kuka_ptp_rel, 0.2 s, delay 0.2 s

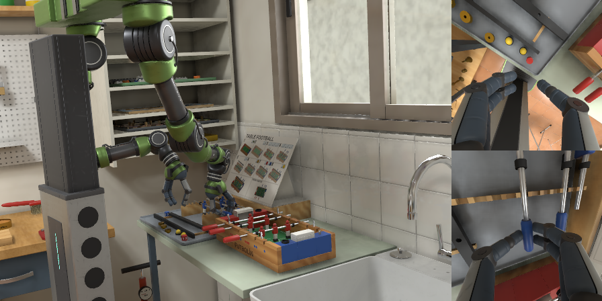R joints -35 30 47 13 -91 42, 539 91 63, 35 -5 -94, 93 -13 35, 12, tips 0 -13 144, 12 16 146, -12 16 146. L joints -20 -25 124 31 -72 129, 312 80 156, 0 -1 -100, 36 -93 1, 33, tips 0 26 146, 12 -25 147, -12 -25 146. Torso joints 837. Base. Camera -653 -1521 589, 60 79 -13, 79 -61 -7

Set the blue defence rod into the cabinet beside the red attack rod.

R: PTP_REL {A1 0.04, A2 -0.63, A3 2.28, A4 0.00, A5 -1.61, A6 0.33}
R: GRIP(0.0)
